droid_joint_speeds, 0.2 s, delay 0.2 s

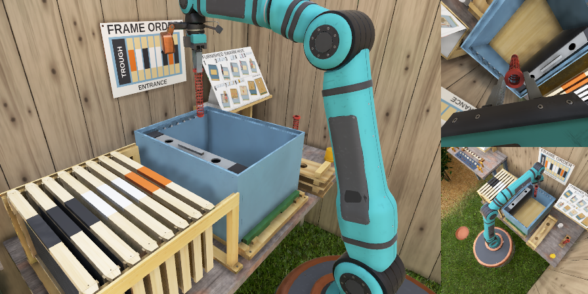R joints 16 14 71 -1 95 -69, 762 -208 522, 0 -1 -100, -79 61 0, 38. Base. Camera 95 644 716, 50 -75 -44, -83 -55 -1

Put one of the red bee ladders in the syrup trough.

[-0.31, 0.02, 0.06, 0.00, -0.07, 0.31, 0.69, 0.000, 0.000, 0.00]
